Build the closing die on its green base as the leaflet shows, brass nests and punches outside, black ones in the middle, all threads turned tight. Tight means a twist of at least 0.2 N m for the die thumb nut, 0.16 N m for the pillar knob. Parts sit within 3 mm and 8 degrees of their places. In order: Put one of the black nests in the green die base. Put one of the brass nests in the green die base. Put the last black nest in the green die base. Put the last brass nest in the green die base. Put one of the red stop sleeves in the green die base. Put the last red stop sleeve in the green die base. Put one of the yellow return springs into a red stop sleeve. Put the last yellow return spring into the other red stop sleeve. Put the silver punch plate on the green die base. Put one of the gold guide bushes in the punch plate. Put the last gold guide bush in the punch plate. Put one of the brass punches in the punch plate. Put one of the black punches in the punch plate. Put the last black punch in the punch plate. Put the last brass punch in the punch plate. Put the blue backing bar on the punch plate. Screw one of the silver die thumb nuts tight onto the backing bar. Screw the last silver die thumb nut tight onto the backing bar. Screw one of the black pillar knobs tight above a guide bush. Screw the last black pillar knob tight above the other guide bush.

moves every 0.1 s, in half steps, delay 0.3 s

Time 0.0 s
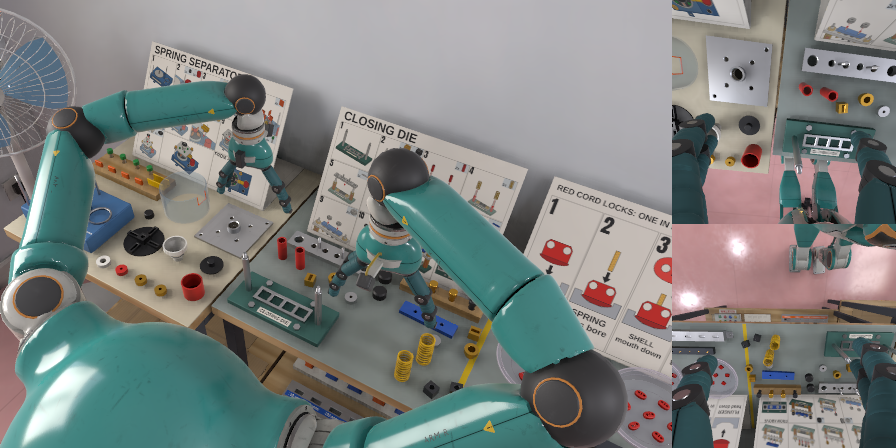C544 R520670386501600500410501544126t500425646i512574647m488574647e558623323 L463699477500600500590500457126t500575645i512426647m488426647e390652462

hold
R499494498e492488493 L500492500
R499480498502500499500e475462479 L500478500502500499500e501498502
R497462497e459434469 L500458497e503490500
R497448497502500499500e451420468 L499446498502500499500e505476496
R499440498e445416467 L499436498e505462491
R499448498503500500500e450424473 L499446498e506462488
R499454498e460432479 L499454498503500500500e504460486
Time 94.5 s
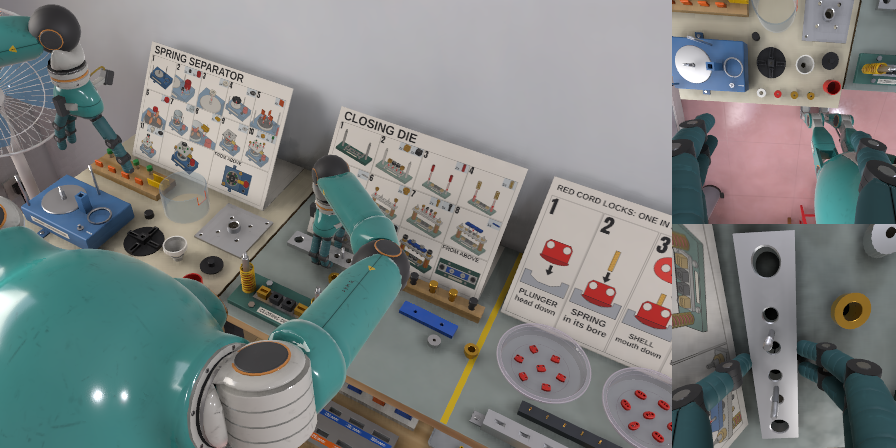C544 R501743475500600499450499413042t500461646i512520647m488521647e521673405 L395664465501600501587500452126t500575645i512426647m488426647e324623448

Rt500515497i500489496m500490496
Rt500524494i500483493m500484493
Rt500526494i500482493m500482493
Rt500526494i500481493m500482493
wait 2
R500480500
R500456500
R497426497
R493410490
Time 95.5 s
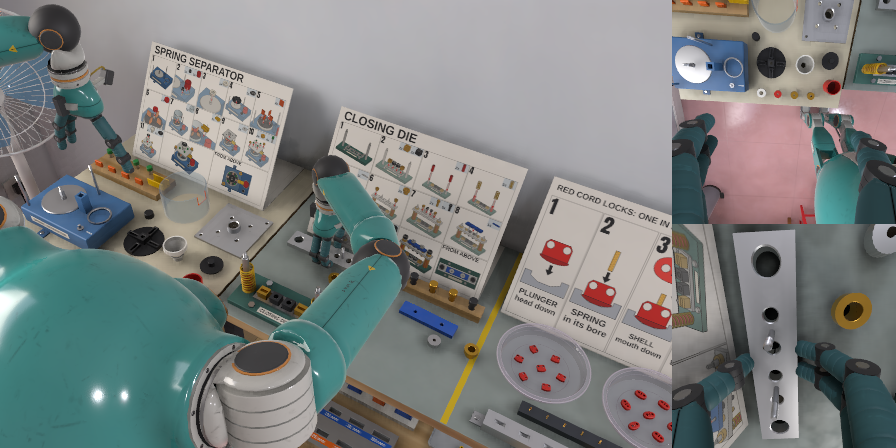C544 R501743475500600499450499413038t500463645i512518646m488518646e521673405 L395664465501600501587500452126t500575645i512426647m488426647e324623448

R487402482
R482408472
R475424463
R469438454
R463456443e525496482
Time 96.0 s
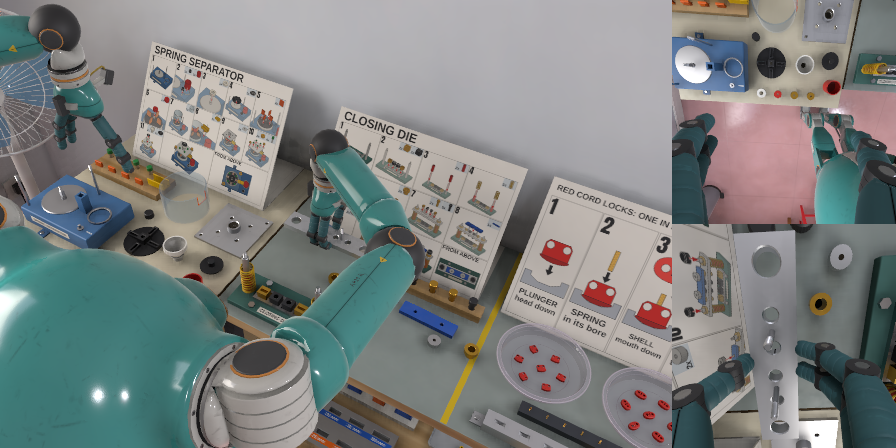C544 R500724473500600500451500413038t500463645i512518647m488518646e526664404 L395664465501600501588500452126t500575645i512426647m488426647e324623448

R457470435
R450486425
R444494417500500500500e522490482
R442500415e519488485
R450500425e511496491
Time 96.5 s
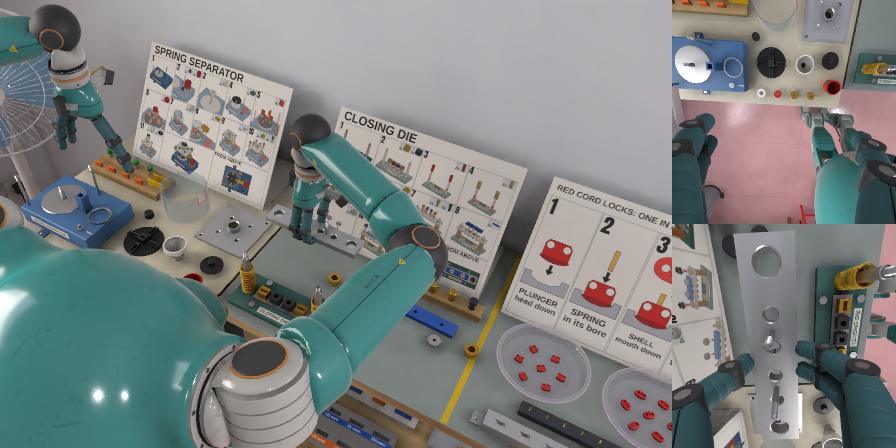C544 R492709462500600500450500413038t500463645i512518647m488518646e533660399 L395664465501600501587500452126t500575645i512426647m488426647e324623448

R463504446e504506496
R478506468
R490504485
hold
hold
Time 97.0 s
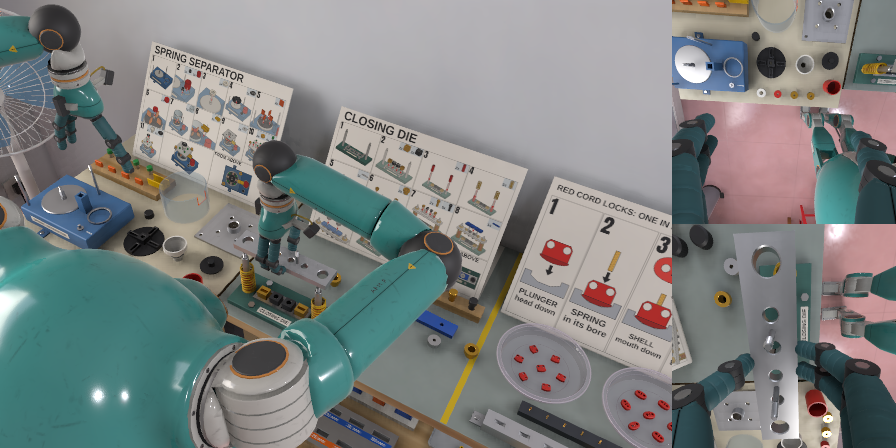C544 R478708440501600501450501413038t500463645i512518647m488518646e537659396 L395664465501600501587500452126t500575645i512426647m488426647e324623448

hold
R500506500
R500512500497500500500
R500514500
R500514500
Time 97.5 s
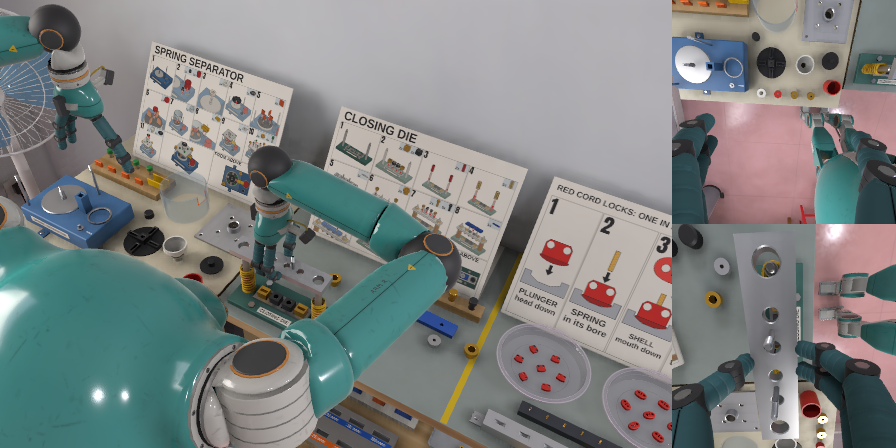C544 R477709438500600500450500413038t500463645i512518647m488518646e537660396 L395664465501600501588500452126t500575645i512426647m488426647e324623448

R500514500
R500514500
R500518500
R499522499
R500526500
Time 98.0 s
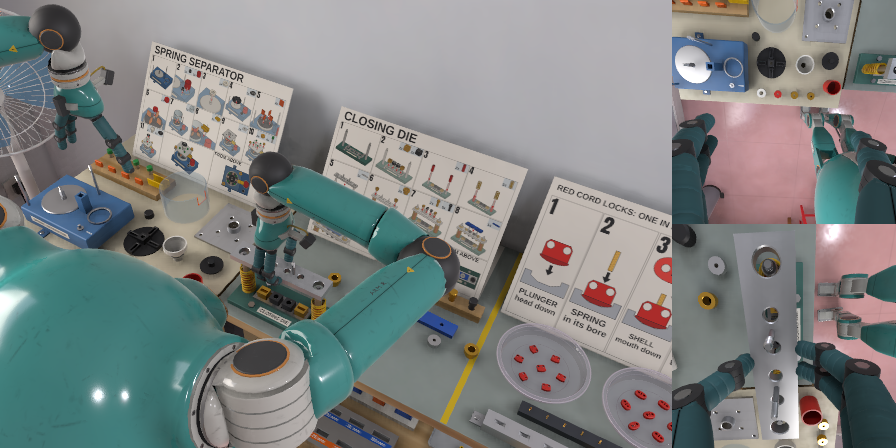C544 R477713438500600499450499413038t500463645i512518647m488518646e537662396 L395664465501600501587500452126t500575645i512426647m488426647e324623448

R500528500
R499524499
R500516500
hold
R500500500
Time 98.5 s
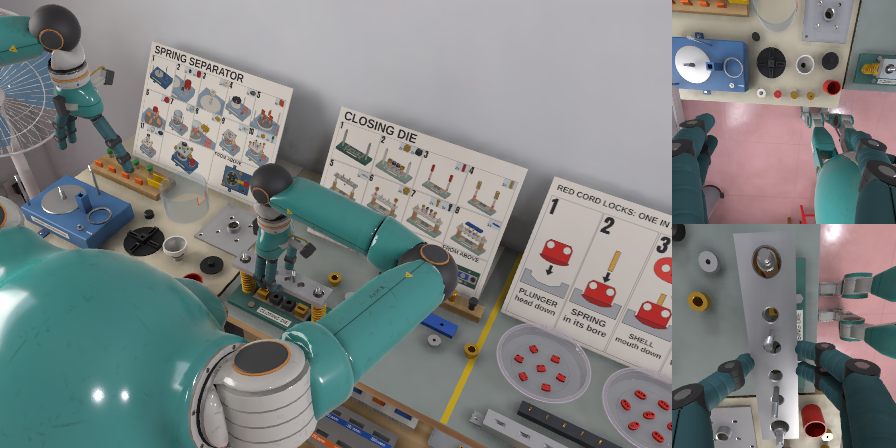C544 R477719438500600499450499413038t500463645i512518647m488518646e537666395 L395664465501600501587500452126t500575645i512426647m488426647e324623448

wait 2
R500502500t500513498i500490497m500490497
Rt500501500i500499500m500499500
Rt500499500i500501500m500501500
Rt500498500i500503500m500503500
Rt500497500i500504500m500504500
Rt500492500i500512500m500512500
Rt500486500i500522500m500522500
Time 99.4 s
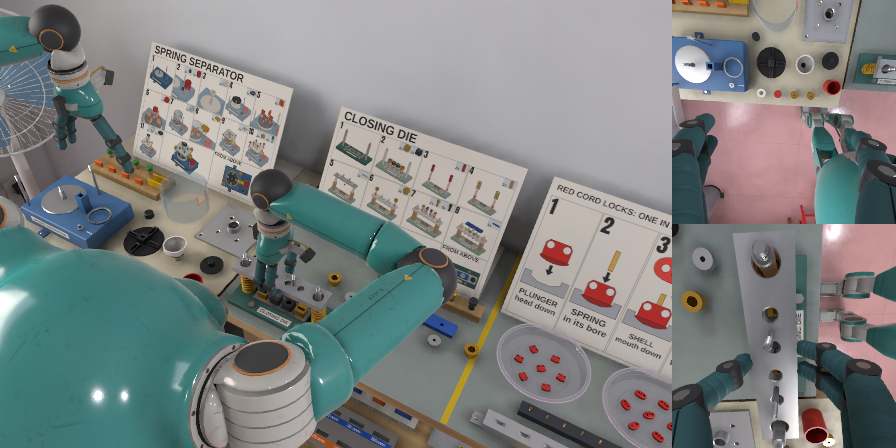C544 R476722438500600499450499413042t500461645i512520647m488520647e537667395 L395664465501600501587500452126t500575645i512426647m488426647e324623448

Rt500491500
Rt500498500
Rt500504500
Rt500506500
Rt500505500
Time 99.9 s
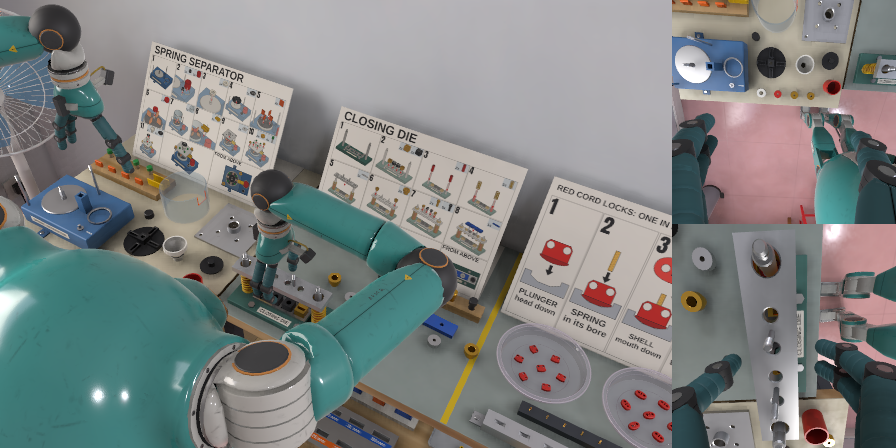C544 R476722438500600499450499413074t500449646i512540647m488540647e537667395 L395664465501600501587500452126t500575645i512426647m488426647e324623448

R500498500
hold
hold
hold
hold
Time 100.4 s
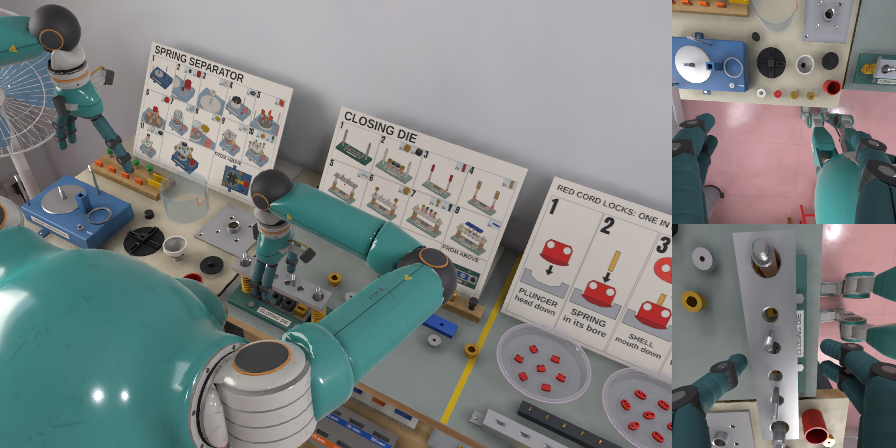C544 R476722438500600499450499413070t500455646i512543647m488543647e537667395 L395664465501600501587500452126t500575645i512426647m488426647e324623448

hold
R500476500t500508500i500492500m500492500
R503450503t500512500i500488500m500488500
R516434512t500512500i500488500m500488500
R535434524t500512500i500488500m500488500
R561446543t500503499i500497499m500497499
R578470554t500511497i500491498m500491498
R581496557t500502500i500498500m500498500
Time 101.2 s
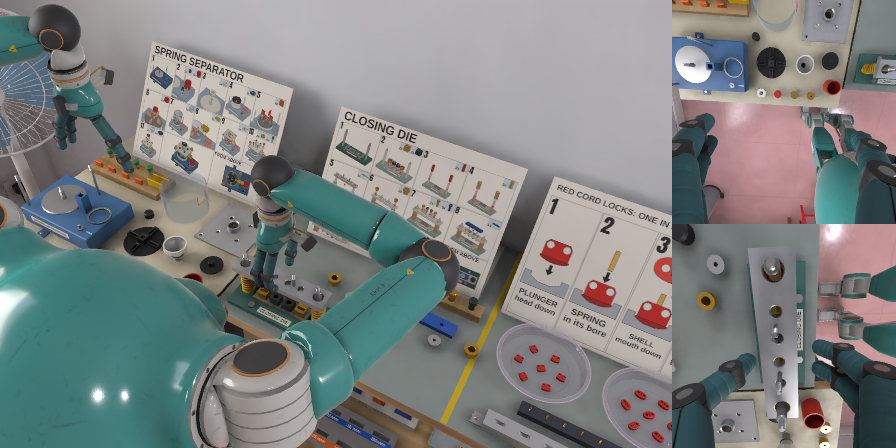C544 R478713439500600499450499413051t500466646i512533647m488533647e537662396 L395664465501600501587500452126t500575645i512426647m488426647e324623448

R572520552t500510498i500492499m500492499
R559548542t500499502i500499501m500499501
R548570534503500500500t500505499i500495499m500496499
R533590523t500497502i500502501m500502501
R520598514t500498501
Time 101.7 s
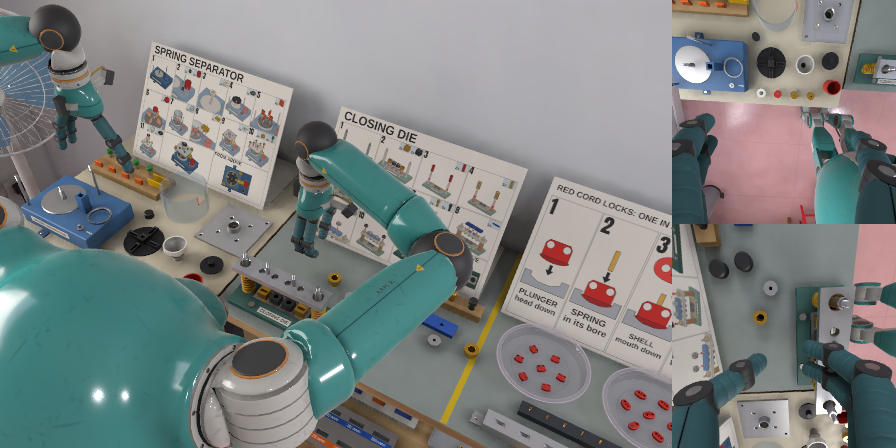C544 R497707452500600498450499413032t500475644i512525646m488525646e540657394 L395664465500600501588500452126t500575645i512426647m488426647e324623448

R510582507
R504558501
R500530500
hold
R500500500
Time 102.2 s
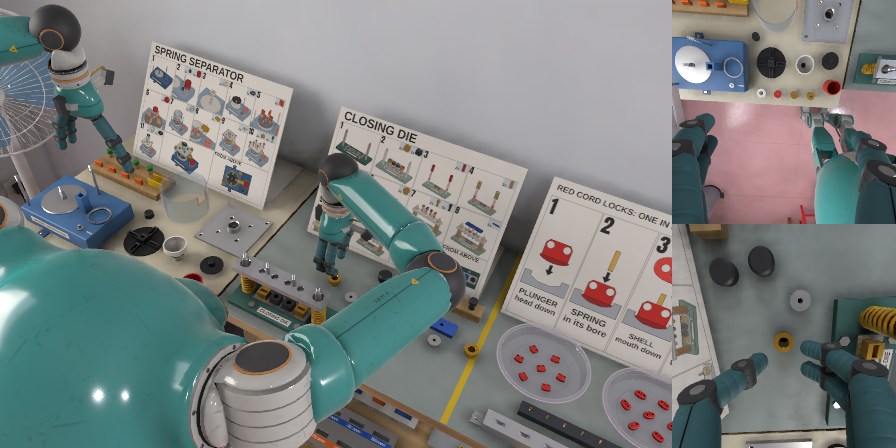C544 R505729458500600499451499413031t500475646i512524647m488524647e539667392 L395664465500600501587500452126t500575645i512426647m488426647e324623448

hold
R500502500
R500514500501502499500
R501528501
R501534501
R500530500
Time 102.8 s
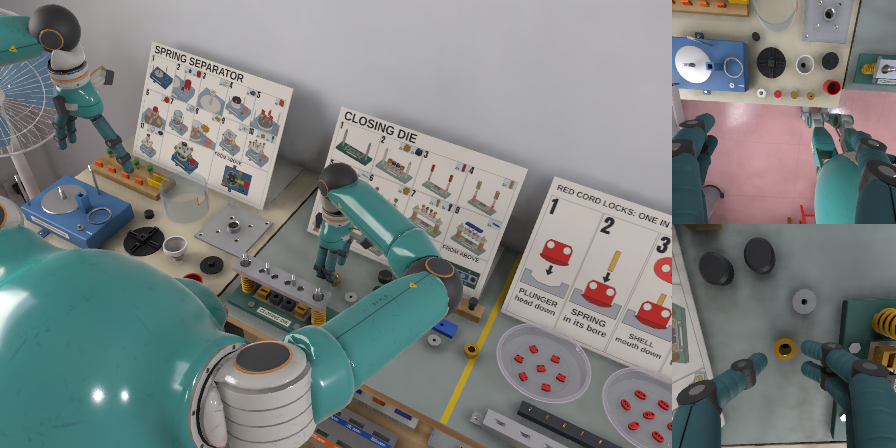C544 R505733458500600500451500413032t500475646i512524647m488524647e539669392 L395664465501600501588500452126t500575645i512426647m488426647e324623448

R500518500
hold
hold
Rt500505500i500495500m500496500
Rt500506500i500494500m500495500
